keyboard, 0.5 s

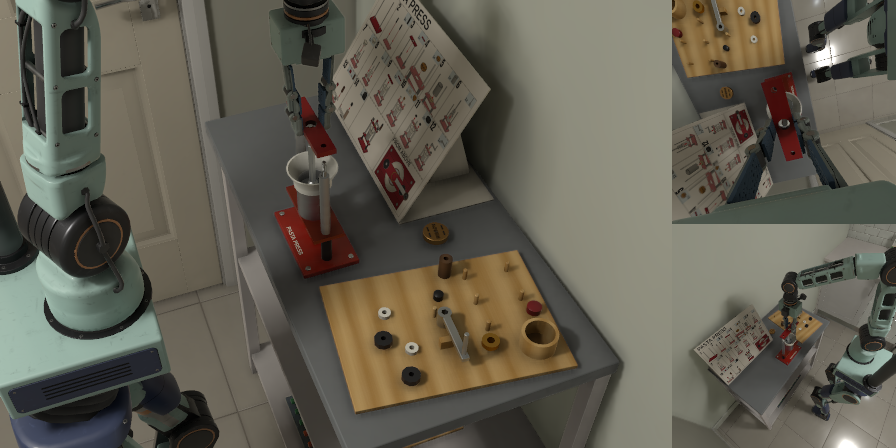R -50 817 1048, 0 100 -1, -93 -1 -36, 31. Base. Camera 1089, -1 71 71, 100 1 0

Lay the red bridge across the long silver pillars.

> d1 f10 x11
